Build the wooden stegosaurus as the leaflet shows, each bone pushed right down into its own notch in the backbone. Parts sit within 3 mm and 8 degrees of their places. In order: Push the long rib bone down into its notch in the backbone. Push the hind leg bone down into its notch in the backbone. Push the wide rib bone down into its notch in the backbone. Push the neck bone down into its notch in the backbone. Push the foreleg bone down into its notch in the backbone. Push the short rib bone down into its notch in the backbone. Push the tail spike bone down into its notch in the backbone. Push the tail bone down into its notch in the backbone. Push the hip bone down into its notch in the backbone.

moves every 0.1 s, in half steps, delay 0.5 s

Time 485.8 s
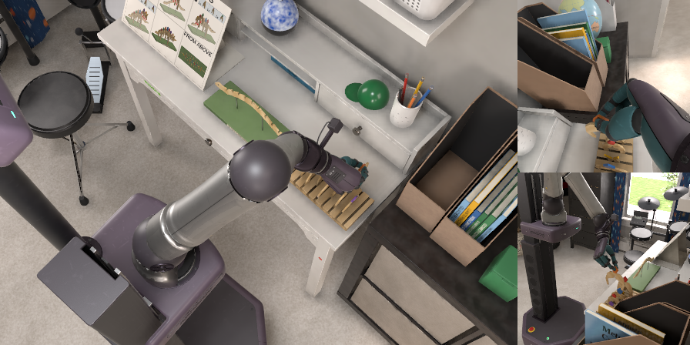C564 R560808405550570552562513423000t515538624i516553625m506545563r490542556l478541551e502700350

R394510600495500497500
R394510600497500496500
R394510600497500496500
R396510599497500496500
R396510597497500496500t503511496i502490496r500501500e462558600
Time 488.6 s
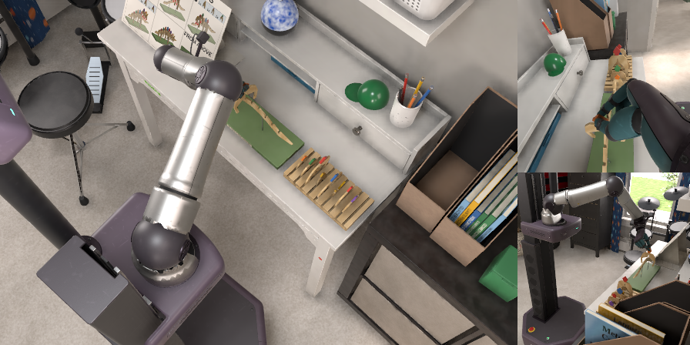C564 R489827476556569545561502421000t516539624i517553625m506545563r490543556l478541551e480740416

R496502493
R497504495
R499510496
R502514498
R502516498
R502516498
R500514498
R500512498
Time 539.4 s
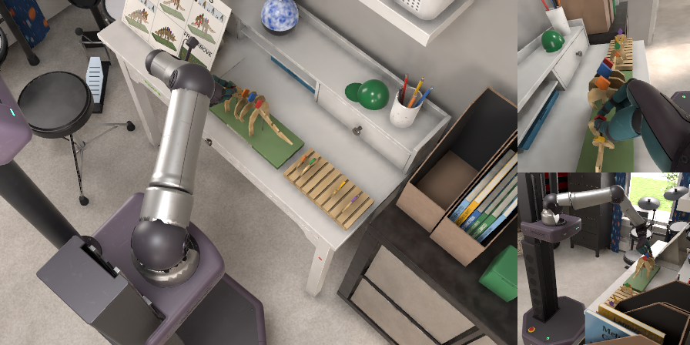C564 R479844485555570546562503421000t515536624i516555625m507545562r490543556l478542551e464753424

R491474486i499504501
R486446481i499504501
R484416481i499501500m500498503r500500502l501498502
R494400479m500499503r500499504l501499502
R510402471502500502500t500499500m500499507r500499503l501498505
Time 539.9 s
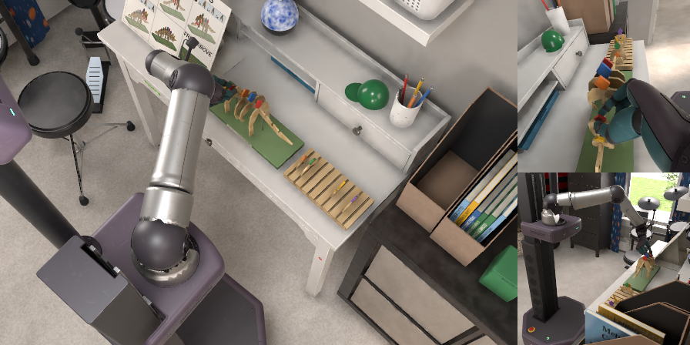C564 R478844485555570546562503421003t515534624i516558624m507545563r490542557l478542552e464753424

R535426454m499500505r500499506
R559456430503500504500l500500503
R581486409503500504500m500500502r500499505l500500502e573440450
R591508397503500505500m500500502r500500502l500500502
R596520392503500505500m500500502r500500502
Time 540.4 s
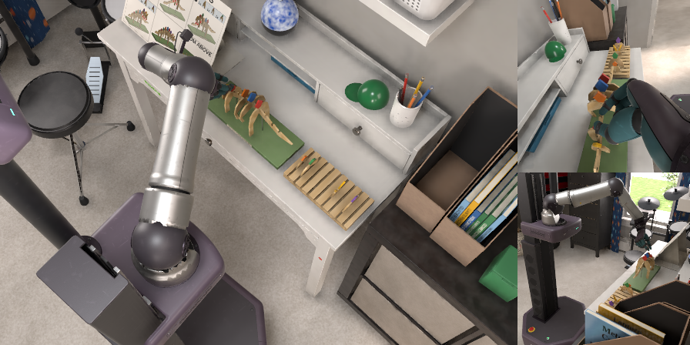C564 R477829482555570546562503422004t515534624i515561625m507544567r490541560l478540554e466740420

R595526390503500505500m500500502r500500501l501500501
R595528390505500505500m500500502l501500501
R595528390m500500502
R595528390505500505500
R595528390
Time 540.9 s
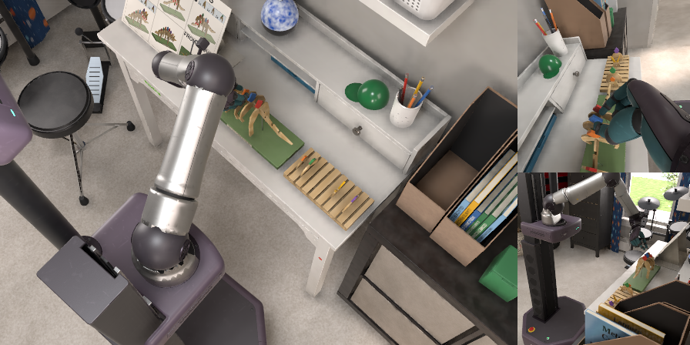C564 R491826465552570548562507422004t515533624i516561625m506544572r490540565l478539559e480727410

R595530390503500505500
R595528390503500504500e558486445
R592532395503500504500
R587534406503500504500
R571540430
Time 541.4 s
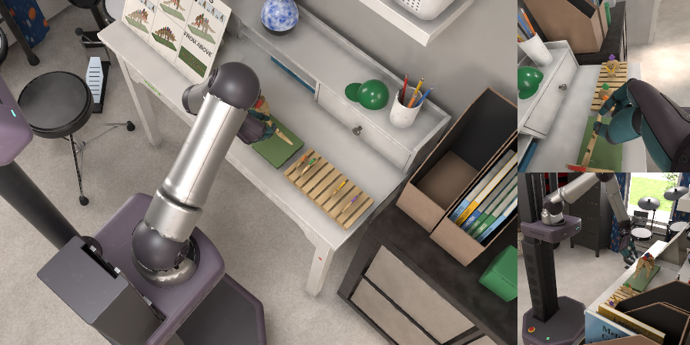C564 R511832443550570551562512423004t515533624i516561625m506543574r490540566l479539559e491721398

R551544461
R530540486
hold
R506510499
hold
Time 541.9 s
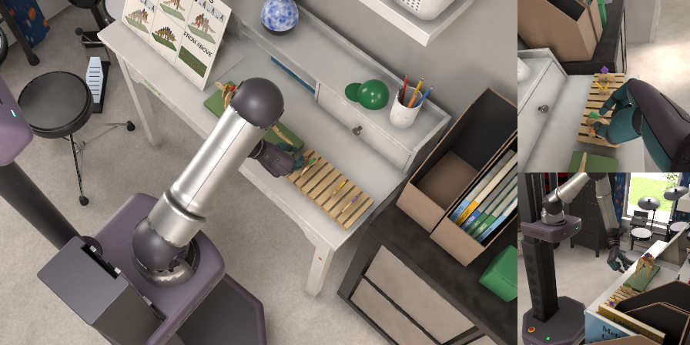C564 R529839423548570552562515423004t515533624i516561625m506543574r490540566l479539559e502720389

hold
R506512507
R512524516
R517534523
R517534523
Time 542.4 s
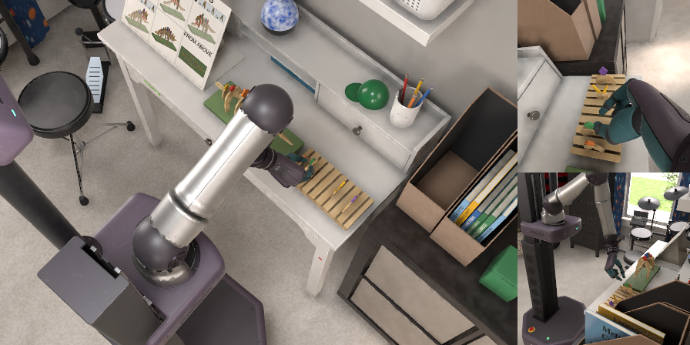C564 R533844421548570552562515423004t515533624i516561625m506543574r490540566l479539559e505724389

R514528519
R512520516
R506512509
hold
hold
hold
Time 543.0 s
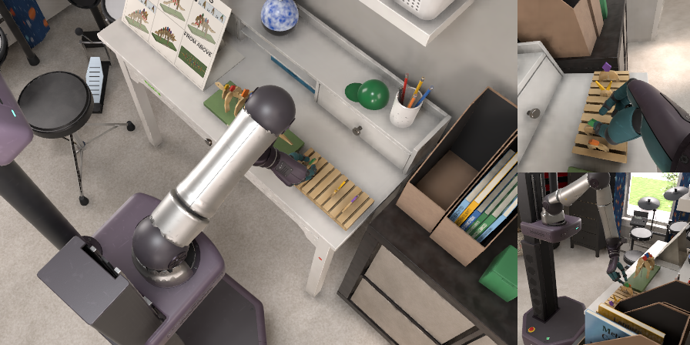C564 R535849425548570552562515423004t515533624i516561625m506543574r490540566l479539559e507730392

hold
hold
R500500498
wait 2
R500500498t499504500i500497500
hold
Rt500504500
Rt500504500i500497500
Rt500504500i500497500
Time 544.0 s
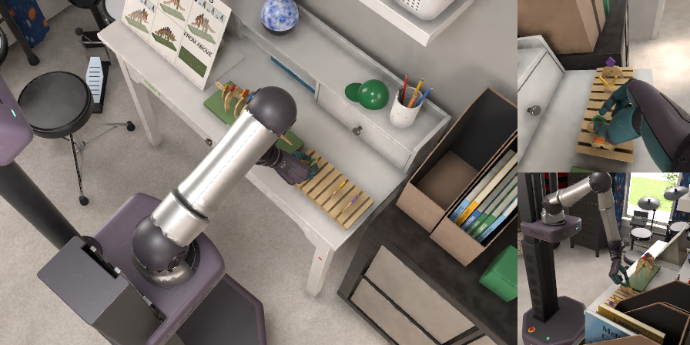C564 R537851427548570552562515423004t515533624i516561625m506543574r490540566l479539559e507731393

Rt500499500i500497500
Ri500496501
hold
R502494498i500495500
R501484496t501506499i501494498r500500499
R503466495t501511497i501491496m500500497r500500497l500500498
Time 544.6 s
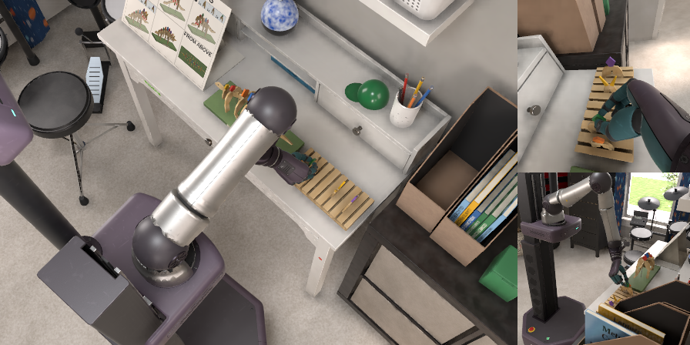C564 R536852427548570552562515423000t515538625i516556625m506543574r490540566l479539559e507731393

R505448493t502515496i502489496
R507436492t501513496i502489495m500500497r500500497l501500497
R507430492m500500497r500500497
R505442493i502488495m500500497l501501498
R503462495m500500497r500500497l500500498
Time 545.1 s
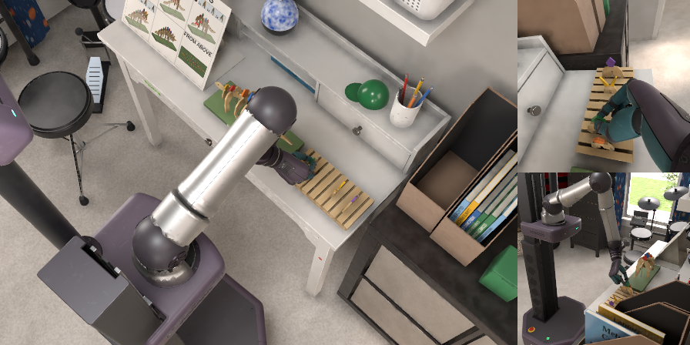C564 R537850427548570552562515423000t515536624i516552626m506543574r490540566l479539559e507730392

R501484496
Rm500500497r500500497l500500498
hold
Rm500500497r500501497l500501498
R498496498
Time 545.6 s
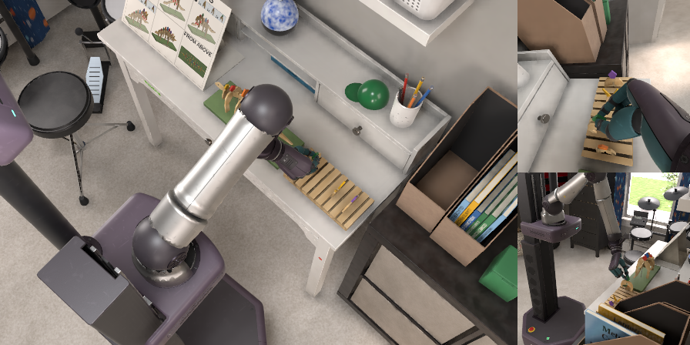C564 R538838426548570552562515423000t515538624i516553625m506544569r490540562l479540556e504719386

R491484506m500501498l500501498
R479468519
R456454542m500501498r500501499l500501499
R432446563498500498500
R413442582e455486528
R402440590495500497500r499502499e452492535
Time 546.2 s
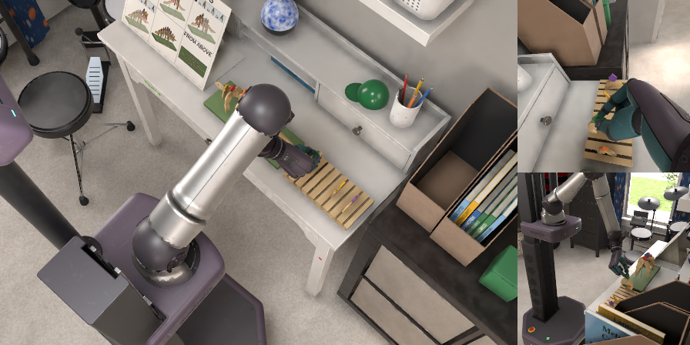C564 R538837425548570552562515423000t515538624i516553625m506544565r490541557l478541552e503718386

R401440592497500496500
R401440594497500495500
R401438594497500495500
R401438594495500495500
R399438593495500497500
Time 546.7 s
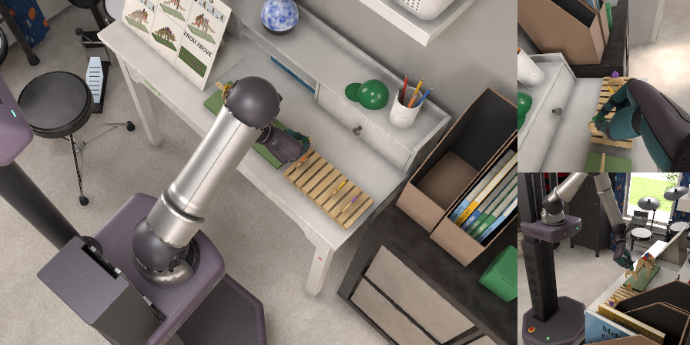C564 R527828436549571551562514423000t515538624i516553625m506545563r490542556l478542551e495714389

R400440590495502497500
R402446590497502496500
R406458587497500495500
R416486579
R428520564497500496500
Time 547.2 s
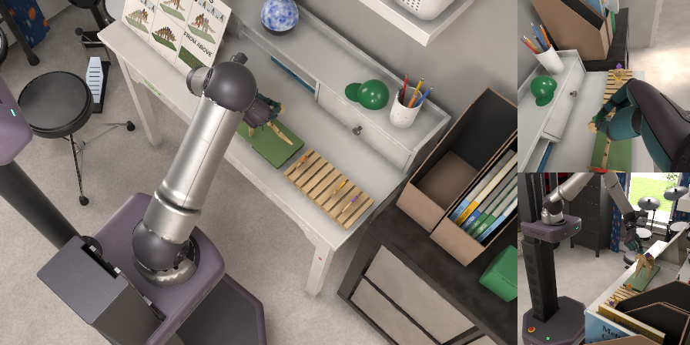C564 R507815456551571549562509422000t514538624i516553625m506545563r490543556l478542551e484715398

R450564545
R469596527499500496500
R486608511500500498500
R494600501
R500578498
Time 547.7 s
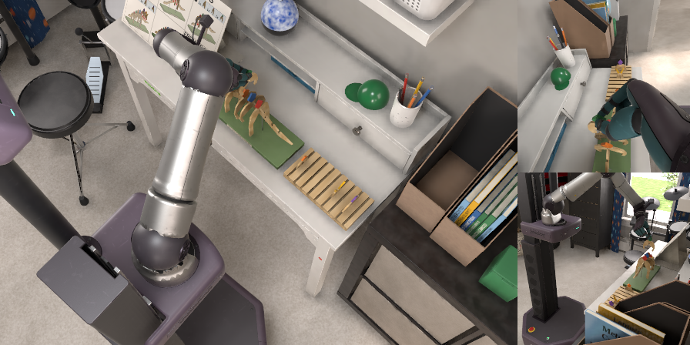C564 R488807475553571547562505422000t514538624i516553625m506545563r490543556l478542551e473722409

R501560496
R502534498
R500516498
hold
Rt503512496i502489496
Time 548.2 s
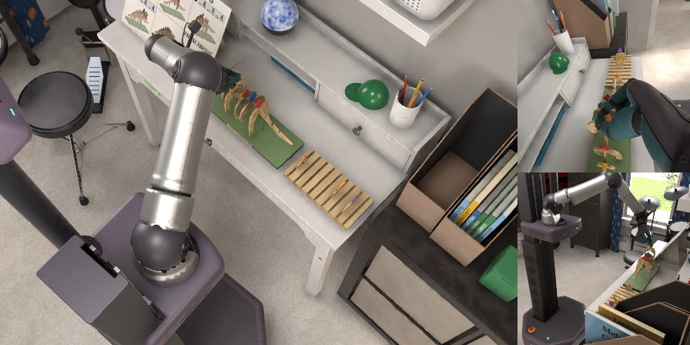C564 R483826480554571545562503421000t514538624i516553625m506545563r490543556l478542551e469737418

hold
hold
R502500498
R504502497
R504508497
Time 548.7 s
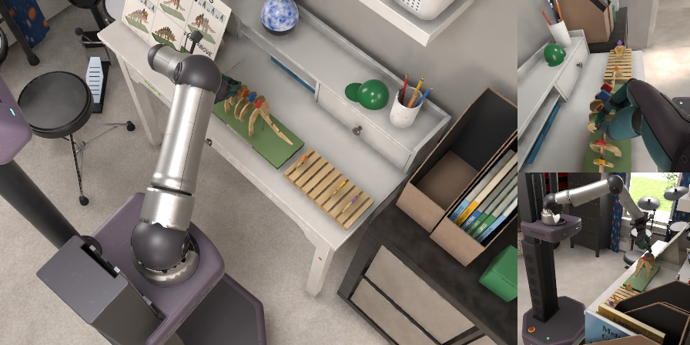C564 R483832480554570546562503421000t514538624i516553625m506545563r490543556l478542551e469740419

R504514497
R502516498
R499516496
R499514496
R499512496
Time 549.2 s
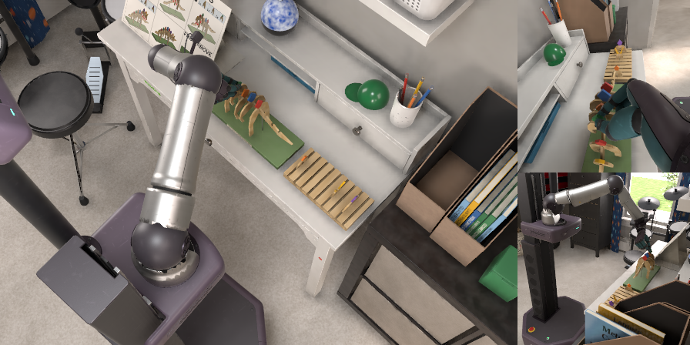C564 R483833480554571546562503421000t515539624i517553626m506545563r490543556l478542551e469740419

R502512498
R502512498
R502514498
R500512498
R500508498
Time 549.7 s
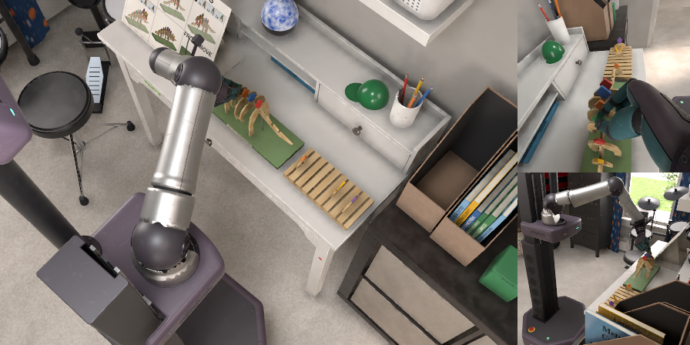C564 R483836480554571546562503421000t515539624i517553626m506545563r490543556l478542551e469743420

hold
hold
Rt501509497i501492497
Rt500503499i500497499
Rt500499500i500501500
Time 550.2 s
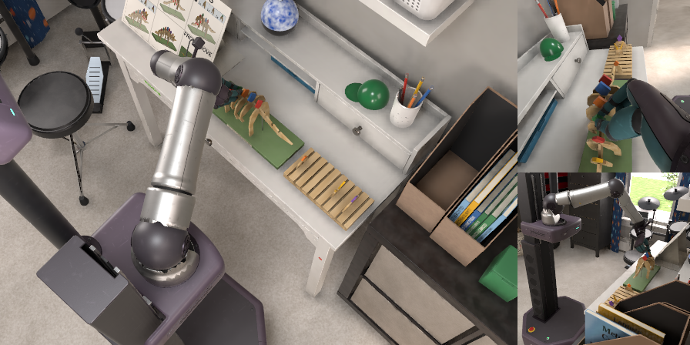C564 R483839480554571546562503421000t515539624i517553626m506545563r490543556l478542551e468745421

Rt500497500i500503500
Rt500495500i500505500
Rt500494500i499507500m500499505r500498504l501498502
Rt500497500i499505500m500499504l500499503
Ri499505500m500499508r500498507l501498506
R501496494m500500504r500500504l500500504
R493482487i499505501m500501504r500500503
R486464481i499506501m500500502r500500502l500500502
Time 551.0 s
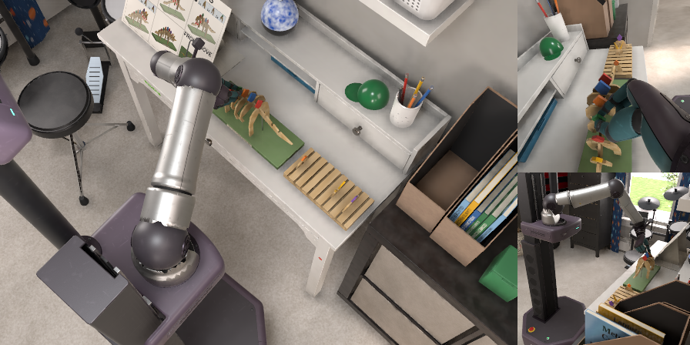C564 R483839480554571546562503421001t515535624i516557625m506545563r490543556l478542551e468745421

R485438479i499506501m500500502r500500502
R491424477i499502500m500500502r500500502
R513428465i500499500m500500502r500500502l501500501
R538448447500500502500i500498500
R566478423502500502500i500498500r500499501
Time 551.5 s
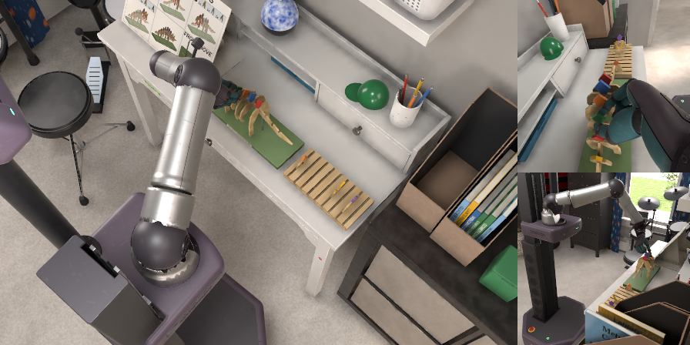C564 R482838480554571546562503421004t515532624i516559625m507544571r490541563l478540557e468743420

R584502405503500504500l500499501
R594518394503500504500
R599524389503500504500e569464449
R597526390503500504500
R597526388503500504500
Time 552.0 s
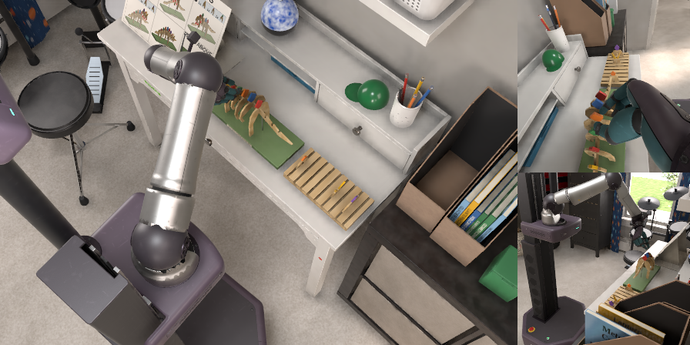C564 R484826473554571546562504422005t515532624i515562626m507544574r490541566l479540559e473730414

R597526388503500505500
R599524387
R599526387503498505500
R599526387
R597526388503500505500
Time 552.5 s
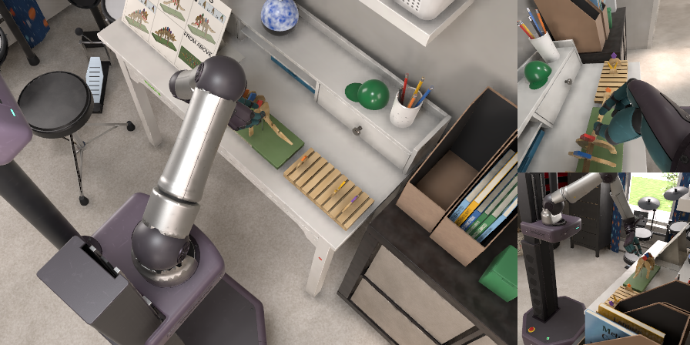C564 R503829452552571548562507422005t515532624i515561625m507544574r490540566l478539560e486722403

R597526388503500505500e557492439
R597524390e560496436
R597526390503500504500
R591524397
R580526406
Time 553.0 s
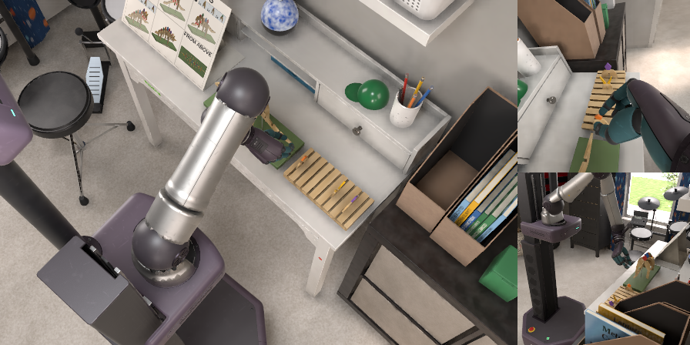C564 R523835429549571550563511423005t515532624i515561625m507544574r490540566l478539560e497718392

R561534430500498502500
R542544456
R526552486
R515552505
R510538508
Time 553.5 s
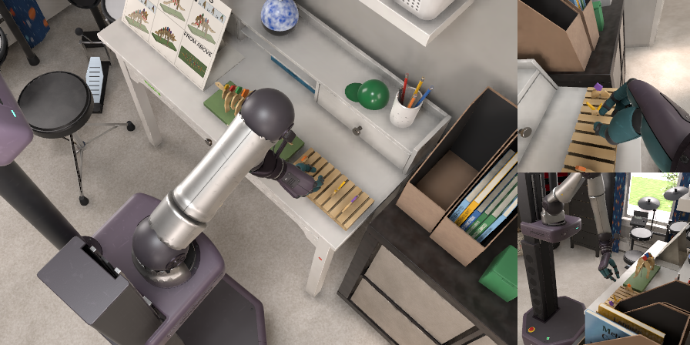C564 R542840408548571551562514423005t515532624i515561625m507544574r490540566l478539560e508718379

hold
hold
hold
hold
R506512509502502500500
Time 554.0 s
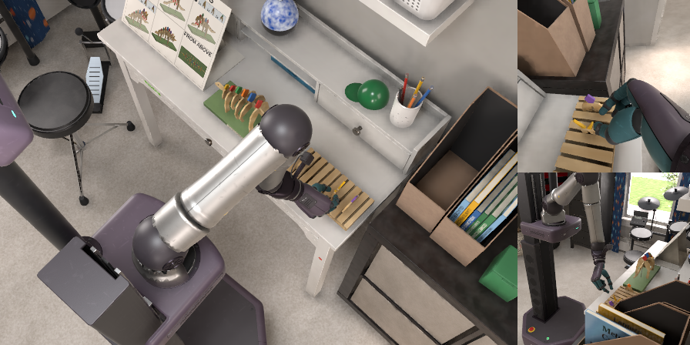C564 R550850401546572552563515424005t515532624i515561625m507544574r490540566l478539560e515726379

R510524518
R515534523502502502500
R513534524
R512528520
R509522514
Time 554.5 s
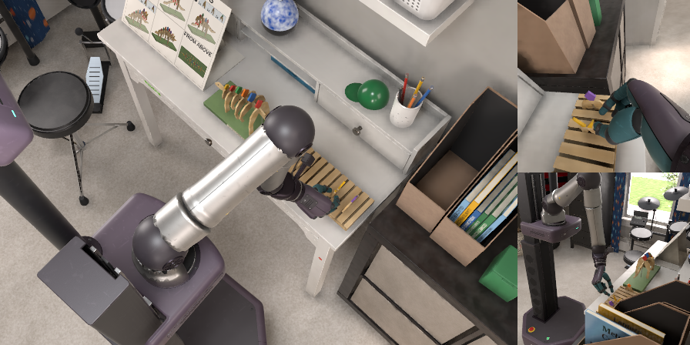C564 R550852402547572552563515424005t515532624i515561625m507544574r490540566l478539560e515727380

R506512509
hold
hold
hold
Rt500504500i501495500
